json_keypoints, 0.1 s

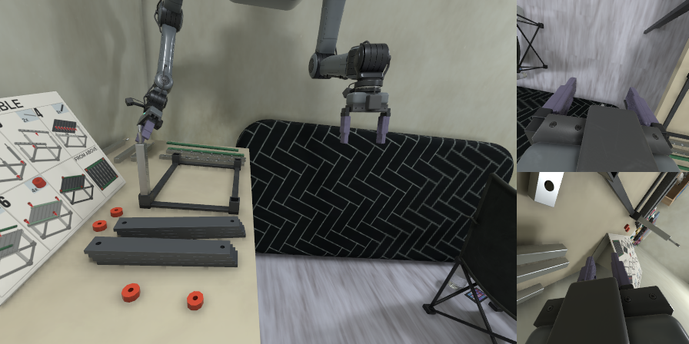R 141 -390 100, 84 1 -55, 39 69 61, 31. L 373 312 236, 20 10 -97, 1 -99 -10, 94. Base. Camera 992 -23 381, -91 8 -40, 4 99 12
{"right": {"points": [40.5, -391.5, 165.3, 131.1, -408.0, 84.3, 151.0, -372.9, 115.5]}, "left": {"points": [348.9, 299.6, 353.5, 373.6, 254.9, 230.8, 372.0, 368.3, 242.1]}, "base": [0.0, 0.0, 0.000]}

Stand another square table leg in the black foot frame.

{"right": {"points": [6.5, -408.6, 164.0, 98.4, -430.5, 85.7, 111.3, -384.9, 104.8]}, "base": [0.1, 0.2, 0.000]}
